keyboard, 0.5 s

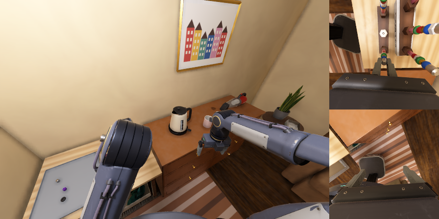R 232 505 318, 0 100 0, 100 0 5, 110. L -196 608 386, 0 100 1, -37 -1 93, 15. Base. Camera 1568, 0 60 80, 100 0 0

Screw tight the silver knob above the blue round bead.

L> e58 j1 x15
